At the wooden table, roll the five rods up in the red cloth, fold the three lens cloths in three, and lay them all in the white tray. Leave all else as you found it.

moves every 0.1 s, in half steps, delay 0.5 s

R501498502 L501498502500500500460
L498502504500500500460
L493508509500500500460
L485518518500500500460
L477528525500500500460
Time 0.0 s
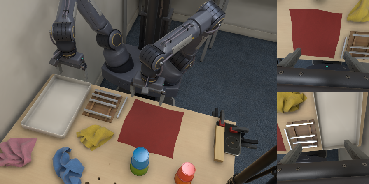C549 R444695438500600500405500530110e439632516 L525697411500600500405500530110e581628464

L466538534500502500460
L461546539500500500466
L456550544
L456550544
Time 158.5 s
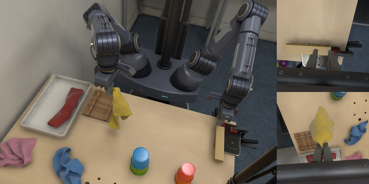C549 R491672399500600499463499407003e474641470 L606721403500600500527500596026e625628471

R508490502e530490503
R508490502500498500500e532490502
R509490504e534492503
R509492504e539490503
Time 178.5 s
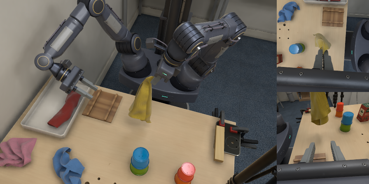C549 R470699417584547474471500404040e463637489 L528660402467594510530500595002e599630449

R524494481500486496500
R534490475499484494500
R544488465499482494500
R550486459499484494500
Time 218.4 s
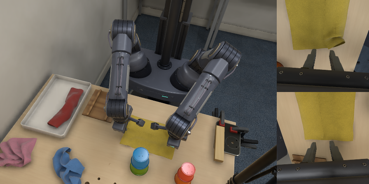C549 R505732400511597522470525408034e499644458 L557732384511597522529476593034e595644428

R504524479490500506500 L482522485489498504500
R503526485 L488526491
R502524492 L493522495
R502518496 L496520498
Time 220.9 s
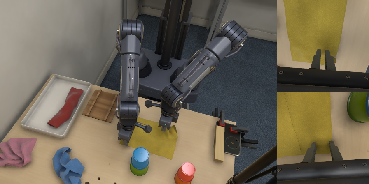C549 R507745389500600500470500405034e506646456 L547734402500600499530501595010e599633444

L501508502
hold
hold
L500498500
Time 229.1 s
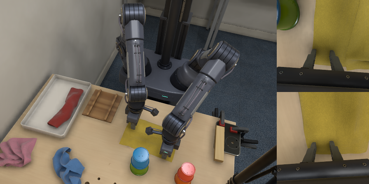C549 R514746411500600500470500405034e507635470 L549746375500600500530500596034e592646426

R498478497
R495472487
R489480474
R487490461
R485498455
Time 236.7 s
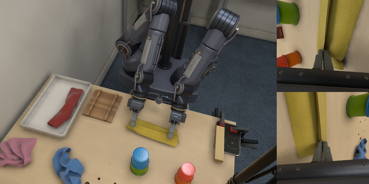C549 R512742406481575437478434429002e542637489 L555742393480575437522566571002e595629452

hold
hold
Re492496498
Re484492496
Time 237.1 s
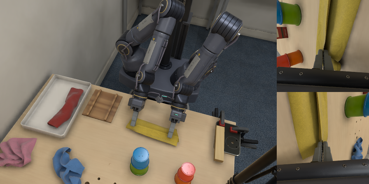C549 R512742407479571433479430432002e547640490 L554743394479571433521570568002e595630450

Re478490494
Re478488494
Re477488493 L501498502
R501500502e477488493
Re473488493
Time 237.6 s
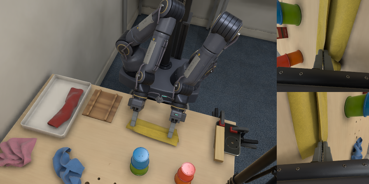C549 R512742407479571433479430432002e546639489 L554743394479571433521570568002e595630450

Re470488492
Re466488490
Re462486487
Re454486485
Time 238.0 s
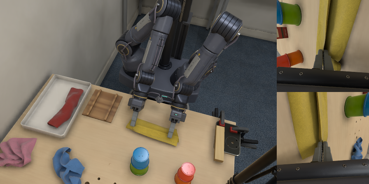C549 R512742407479571433479430432002e541637488 L555742394479571433521570568002e595630450

Re446486483
Re438486481
R499498503500500500512e435488480 L498498501500500500512
Re455494487
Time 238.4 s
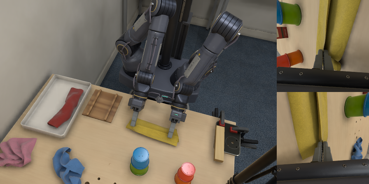C549 R512742407479571433479430432002e535634486 L555742394479571433521570568002e595630450

R498498501 L501496502
L501496502
hold
R501498502
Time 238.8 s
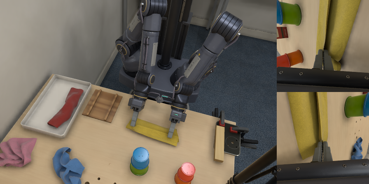C549 R512742407479571433479430432002e523631483 L555742394479571433521570568002e595630450

hold
R501496502 L499498503
R500494504 L500494504
R501492506 L502492508
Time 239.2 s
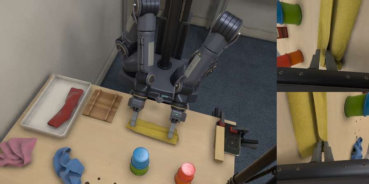C549 R512742407479572433479430432014e520631482 L555742394479571433521570568014e595630450

R503490510 L504488511
R505484516 L505484516
R507476524 L506478522
R509472527 L508472525
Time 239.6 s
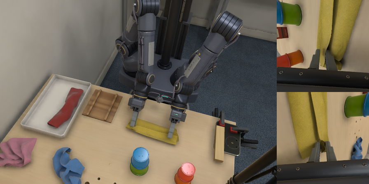C549 R512742407479572433479430432014e520631483 L554742394479571433521570568014e596629451

R509472527 L509472527
R506472526 L507472528
R506472526 L507472528
R508474525 L508474525
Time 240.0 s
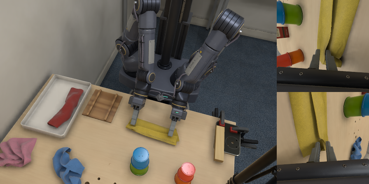C549 R513739409479572433479430432014e521629488 L555739396479571433521570568014e599628455

R507478524 L507476524
R504484519 L505482516
R503488512 L503488512
hold
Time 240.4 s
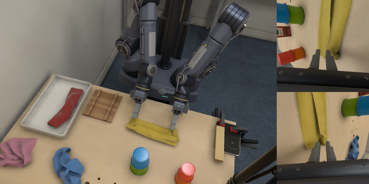C549 R515734415479571433479430432014e521626498 L557734401479571433521570568014e606625463

hold
hold
hold
R500498500498500489495 L499498498502500499495
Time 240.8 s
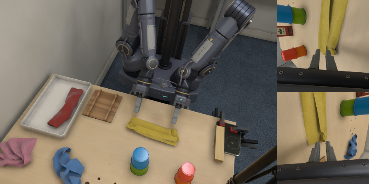C549 R516730419479572433479430432014e517624503 L558730405479571433521570568014e612625468

R500498496498500480500 L500498496505500497500
R498500492499500478500 L498500492511500496500
R497502488499500478497 L495500487516500495500
R496502481497498476500 L492502482519500493500
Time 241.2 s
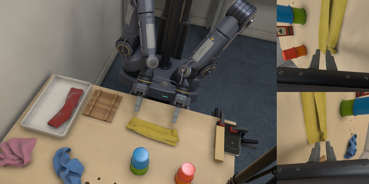C549 R516729419479572433479430432014e517624504 L558729406479571433521570568014e612625468

R496502477497498476500 L490502478519500493500
R496502474500498477500 L488502475519500493500
R495502473501500478500 L489502474520500495500
R495502473507500484500 L489502474520500495497
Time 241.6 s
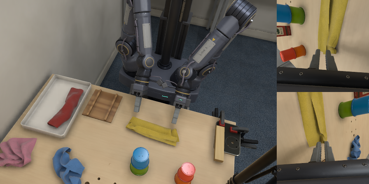C549 R516730417490573433469433432001e511624502 L558729404481577439523564573014e611625468

R495504473513498490500 L489502474519500493500
R500504472519496496500 L488504475518500494500
R498504473522494501500e630518480 L489504477518502494500
R500502472524494505500e616528472 L490506476518502494500
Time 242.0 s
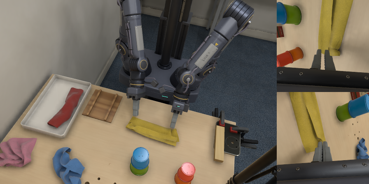C549 R515730412503574432459439432001e500624496 L556730398485585450525552582008e608626464

R495508473526496505500e588534460 L489510474518500494500
R496514477526496505500e568536453 L490514478519500493500
R498516480526496505500 L492518482520500495500
R498518485525496504500 L493520488520500495500
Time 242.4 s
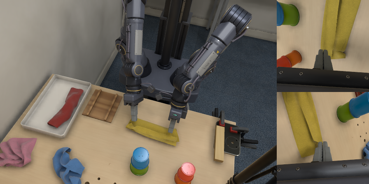C549 R514732406507581442459450424001e516627493 L553731393489592462527539588000e604628456

R499520491525496504500 L495520491519500493500
R498520497525496504500 L497518495519500493500
R500516500525496504500 L499516498518500494500
R500514500528496504500 L500514500518500494500
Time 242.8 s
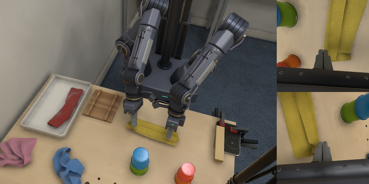C549 R514734400505591459463464415001e532634484 L551734388492597476529525592000e600631447

R501512502528496504500 L499510503516500495500
R499508503527496503500e509534460 L499508503513500495500
R499504503525496504500 L499504503508500498500
R498502501516496504500 L499502503503500498500
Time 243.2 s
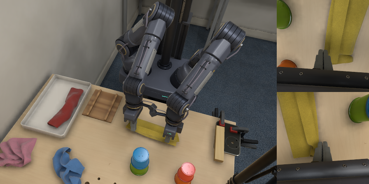C549 R513738399503597477466479408001e536640475 L551738386497599490530511595000e596635439

hold
hold
R499500503 L500500500
R501502502 L500502500
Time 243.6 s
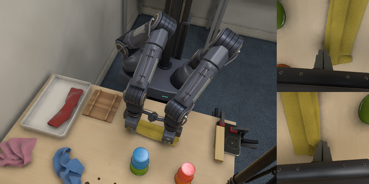C549 R513740399501600497469497405001e538647467 L550740386500600499530501595000e594638435

R501504502 L498504501
R499506503 L499506503
R499508503 L499508503
R500510504 L499510503
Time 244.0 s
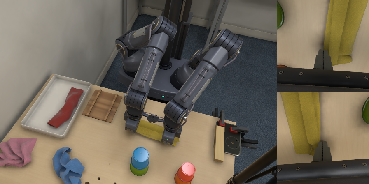C549 R513741399500600499470499405001e538648466 L551741386500600500530500595000e594638435

R502508508 L501510506
R504506514 L503508512
R504502519 L505504516e497494506
R505502520 L505500520e499492510
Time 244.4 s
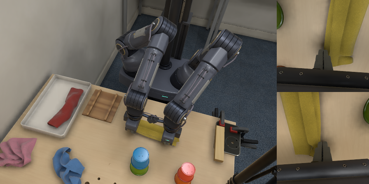C549 R513742399500600499470499405001e538649465 L551742386500600500530500595000e594639434

R506500522 L504498523e504492511
R508500525 L507500524e506494510
R506500526 L508500525
R507500528 L510498529
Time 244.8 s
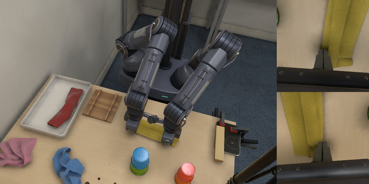C549 R514744401500600499470499405001e539648466 L551744388500600500530500595000e593639435

R508498530502500499500 L508496530
R509494532 L509492532
R510490533e511488526 L509488532
R509484532e512488528 L509482532
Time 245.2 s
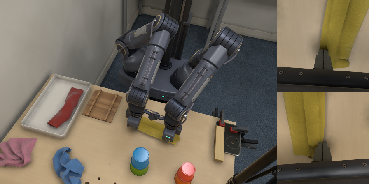C549 R516744406500600499470499405001e540646470 L553744393500600500530500595000e595637437

R510474522e506488529 L510474524
R507464512e499486526 L510464517
R507460508e500486523 L509460511
R506456506e500486523 L511458510
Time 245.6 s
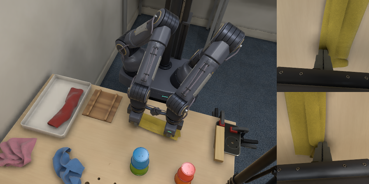C549 R517743412500600500470500405001e541643474 L554743399500600499530501595000e597634441

R506458506 L510460508
R506464506 L509466507
R503474505 L506474506
R502484503 L503482505
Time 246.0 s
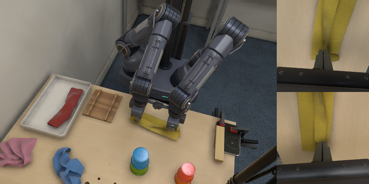C549 R519737415500600500470500405001e542640480 L557737402500600499530501595000e602631447

R499492503
R499496503
hold
hold
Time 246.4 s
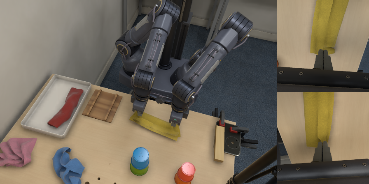C549 R520729416500600500470500405001e541638484 L559730404500600499530500595000e605630451

L500500500504500500526
L501500497510502497500
L500502493517504493500
L499506491521504492500
L499508487523504491500
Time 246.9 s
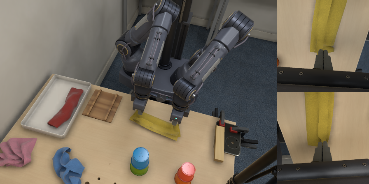C549 R520729416500600500470500405001e541638485 L559729404500600500530500595000e606629452

L503508485523504491500
L502508483523506491500
L502508483523506491500
L501510486523504491500
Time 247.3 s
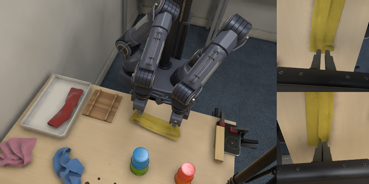C549 R520729416500600500470500405001e541638485 L559729402504599510532489594025e602632446

L501512486522504490500
L502514487522504490500
L501516490523504491500
L501518495523504491500
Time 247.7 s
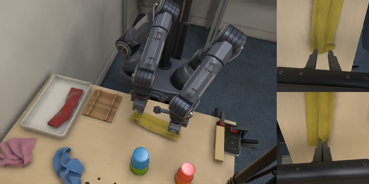C549 R520729416500600500470500405001e541638485 L559731398511596526534471590027e596638436

L502516499523506491500
L501514502523506491500
L502512503520504491500
L500510504517502493500
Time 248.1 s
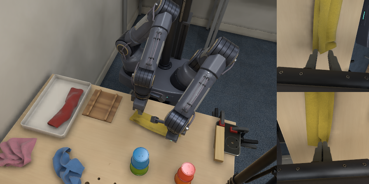C549 R520729416500600500470500405001e541638485 L559734395518589542534455582027e590646427

L500504504511502496500
L499502503
hold
hold
